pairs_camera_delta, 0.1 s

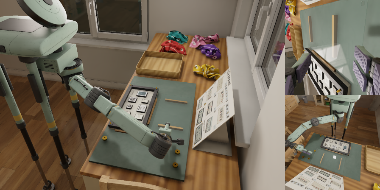R 119 182 1122, 21 -6 98, -12 99 9, 69. Base. Camera 922, -2 -81 -59

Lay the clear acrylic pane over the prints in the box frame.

position x=+2 y=+12 z=+13 rotation rx=+1.8 ry=+0.4 rz=-0.7
